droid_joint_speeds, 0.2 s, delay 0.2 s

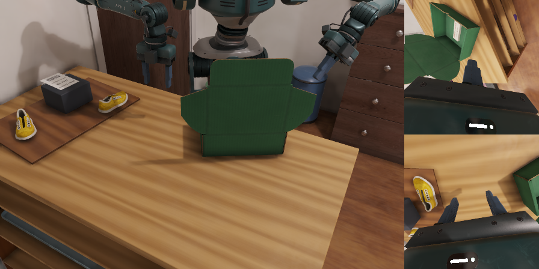R joints 102 80 -106 125 87 -85 76, 354 -339 130, 4 -2 -100, 51 86 0, 64. L joints 79 56 -79 107 -79 56 -132, 491 132 180, 22 -61 -76, 4 79 -62, 0. Torso joints 396. Base. Camera 1352 -383 653, -79 15 -59, 18 98 1

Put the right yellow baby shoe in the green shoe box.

[-0.05, 0.76, 0.12, 0.03, -0.08, -0.09, -0.39, 0.38, 0.00, 0.00, 0.00, 0.00, 0.00, 0.00, 0.00, 1.00, 0.000, 0.000, 0.000, 0.00]
